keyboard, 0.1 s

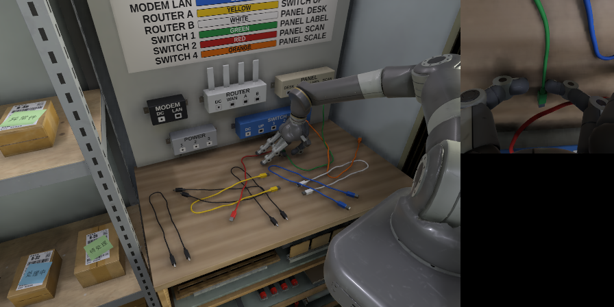R 213 706 944, -9 99 12, -96 -5 -29, 23, tips 0 -24 158, 30 125 157, 0 22 160, -30 123 159. Base. Camera 711, -2 59 81, 100 4 0

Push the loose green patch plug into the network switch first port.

> x1
